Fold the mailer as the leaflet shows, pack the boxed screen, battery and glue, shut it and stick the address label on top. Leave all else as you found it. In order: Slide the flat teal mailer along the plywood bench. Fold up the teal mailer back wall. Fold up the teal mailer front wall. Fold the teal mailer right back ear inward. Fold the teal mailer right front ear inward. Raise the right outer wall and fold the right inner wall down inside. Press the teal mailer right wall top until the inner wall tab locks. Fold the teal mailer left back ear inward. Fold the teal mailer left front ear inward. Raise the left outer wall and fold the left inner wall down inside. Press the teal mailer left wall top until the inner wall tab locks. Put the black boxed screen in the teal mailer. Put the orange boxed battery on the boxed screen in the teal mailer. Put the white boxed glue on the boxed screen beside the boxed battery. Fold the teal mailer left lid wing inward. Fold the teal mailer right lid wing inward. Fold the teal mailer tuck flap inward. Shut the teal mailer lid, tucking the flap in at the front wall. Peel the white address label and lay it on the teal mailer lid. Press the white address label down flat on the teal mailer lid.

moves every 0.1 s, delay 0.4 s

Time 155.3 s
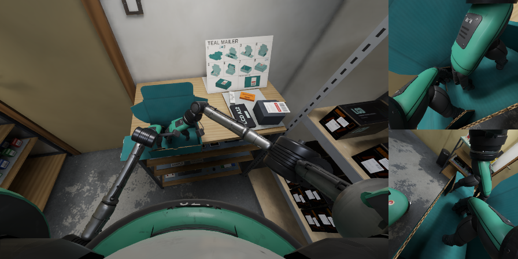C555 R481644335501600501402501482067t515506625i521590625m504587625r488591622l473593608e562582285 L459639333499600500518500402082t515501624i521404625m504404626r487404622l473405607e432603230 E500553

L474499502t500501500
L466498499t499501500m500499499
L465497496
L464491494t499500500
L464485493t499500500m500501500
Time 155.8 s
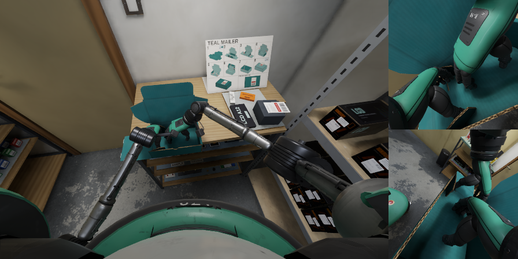C555 R481644335501600501402501482067t515506625i521590625m504587625r488591622l473593608e562582285 L458639333499600500518500402082t517502624i521404625m504404625r487404622l473405607e430603230 E500553

L475486495
hold
L498500501500500500500
hold
hold
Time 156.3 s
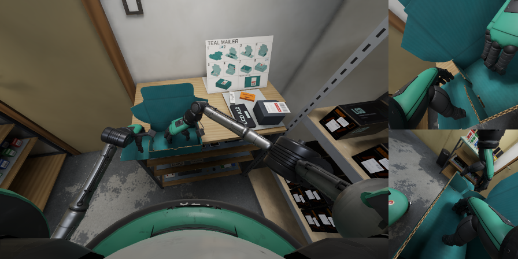C555 R481644335501600501402501482067t515506625i521590625m504587625r488591622l473593608e562582285 L438634330499600500518500402084t515503624i521404625m504404625r487404622l473405607e420599225 E500553

L494500497499507500500
L489500493499514500500
L486500492499518499500
L486500492499518499500
L486499492499518500500
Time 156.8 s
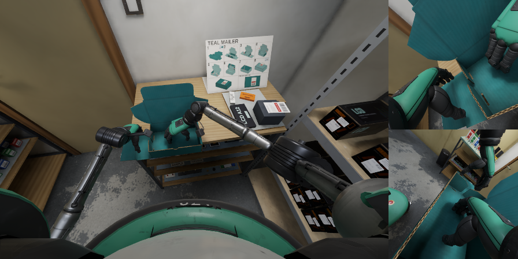C555 R481644335501600501402501482067t515506625i521590625m504587625r488591622l473593608e562582285 L437633329500600500517500401083t515503624i521404625m504404625r487404622l473405607e418599224 E500553

L487499492499518500500
L487499492499518500500
L486500492498517500500
L486500492498517500500
L486500492499517499500
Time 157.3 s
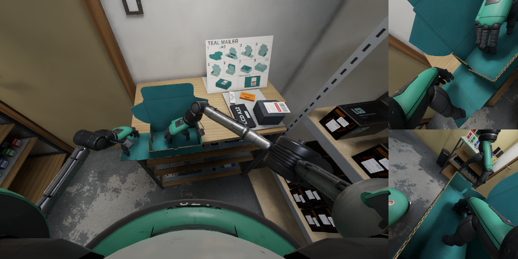C555 R481644335501600501402501482067t515506625i521590625m504587625r488591622l473593608e562582285 L430633324499600499484499401083t515503624i521404625m504404625r487404622l473405607e405591220 E500553

L486503486500515499500
L485507479500512499500
L483514469502508498500
L481519461503504497500
L480521456503502498500e512490456
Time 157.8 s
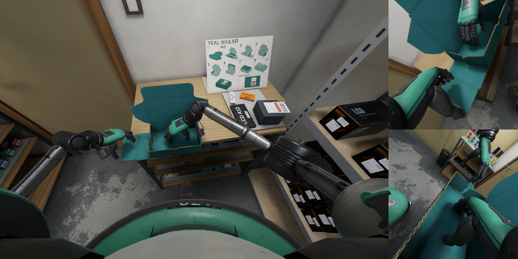C555 R481644335501600501402501482067t515506625i521590625m504587625r488591622l473593608e562582285 L423633319498600498453497412083t515503624i521404625m504404625r487404622l473405607e393580218 E500553

L480521455503502498500
L480522455503502498500
L481525457503502498500
L487533464506501496500
L493538474507501495500
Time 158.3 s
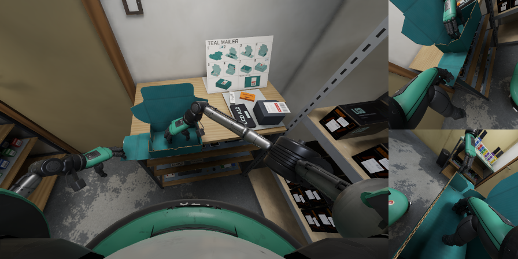C555 R481644335501600501402501482067t515506625i521590625m504587625r488591622l473593608e562582285 L414641300502600503444504417083t515503624i521404625m504404625r487404622l473405607e393572202 E500553

L498526486505501496500
L500509497
L500501501
hold
hold
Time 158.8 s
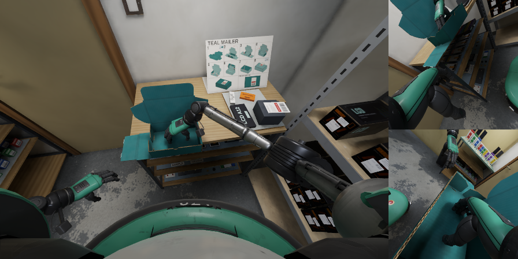C555 R481644335501600501402501482067t515506625i521590625m504587625r488591622l473593608e562582285 L407657281509599513443516420083t515503624i521404625m504404625r487404622l473405607e404573187 E500553

Lt517490502i500492498m500496501r500499500
Lt544467496i502477492m500481499r500491498l498496498
Lt557439479i504468485m500460491r498476494l495489494
Lt540421460i505462475m500453481r497466488l491482489
Lt504424453m500463480r496462478l490477483
Lt484450468m500483488l492481484
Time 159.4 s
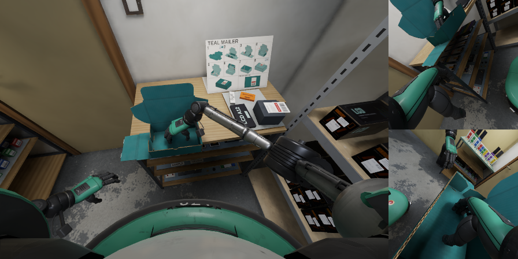C555 R481644335501600501402501482067t515506625i521590625m504587625r488591622l473593608e562582285 L407658281510598514442517420083t518501625i521403625m504404625r487403622l473405607e406574187 E500553

Lt481475485i501495495m500492492r498487488l495489489
Lt491491494r499496495
L501500503t494496499l499497496
L504500511
L507500521t497499500
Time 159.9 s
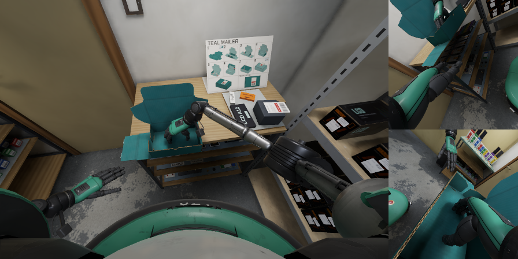C555 R481644335501600501402501482067t515506625i521590625m504587625r488591622l473593608e562582285 L407658281510598514442517420037t568406579i526358599m504349605r483359602l463384594e406574187 E500553

L508500526i500500499
L508497524l499496495
L503487517501503499500r500500501
L497476510502507499500r501500500
L492472509502511498500
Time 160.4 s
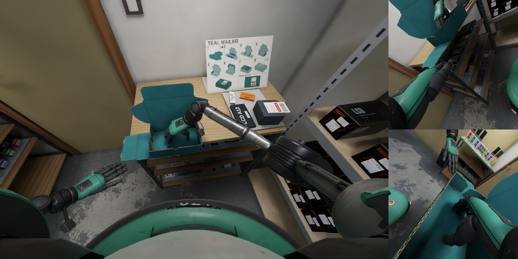C555 R481644335501600501402501482067t515506625i521590625m504587625r488591622l473593608e562582285 L409658285510598514442517420030t556396575i527356597m504346602r482355597l461381590e404576190 E500553

L492473512502515497500i500500501
L493475514502517497500r500499500
L495476516501518498500
L498477518501518498500
L502478520501517497500i500500499r499500499
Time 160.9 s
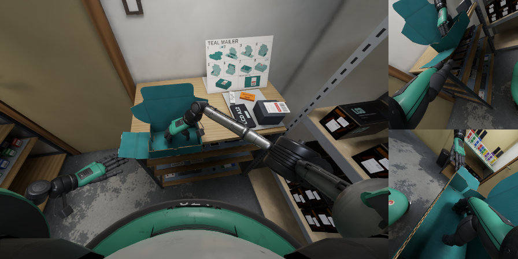C555 R481644335501600501402501482067t515506625i521590625m504587625r488591622l473593608e562582285 L409649293513598515435519426029t556396574i527356596m505347602r483356598l461379588e399575195 E500553

L505480526501516497500i499501501r499499498e484497535
L507481533501514497500i498500500m500498497e486497541
L508483537500512498500i499500500r500499498
L510485538500511498500r500498497
L513487537500510498500r500498497
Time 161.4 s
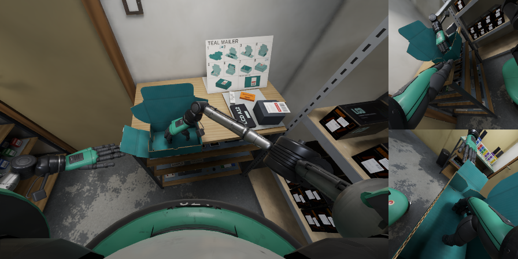C555 R481644335501600501402501482067t515506625i521590625m504587625r488591622l473593608e563582285 L408637301521597512416524452029t556396574i528357597m504348604r483355598l461379588e391574208 E500553

L516487535501509498500
L522490530501507498500
L526494523501505498500r500497497
L518497513m500499500
L506499505500501499500r500497497
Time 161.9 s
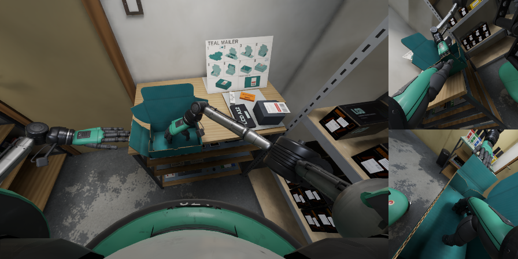C555 R481644335501600501402501482067t515506625i521590625m504587625r488591622l473593608e562582285 L413628318527596507408528473029t556396574i526357597m505347602r483357600l461379588e386574231 E500553

Lm499499499r500498497
Lm499501500
Lm500499499l499497497
Lt510508504i499504505m500502502
Lt523533520i498513513m500512511r501503503l500499499
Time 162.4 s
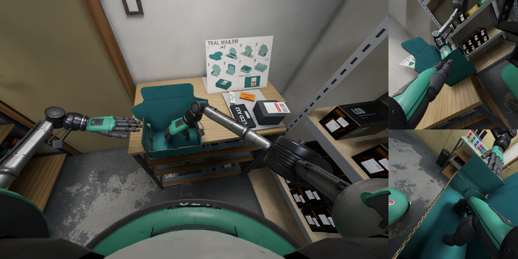C555 R481644335501600501402501482067t515506625i521590625m504587625r488591622l473593608e562582285 L422625328530595506407530482030t556396574i526357597m505346602r482355598l461379588e390577242 E500553

Lt514563539i496529523m500525518r502517513l504506507
Lt481586546i496530521m500533518r504525518l507511511
Lt441588532i497521513m500533513r504529516l509513512
Lt448558514i498513506m500522506l508513510
Lt465531500m500515503r501512504l505509507
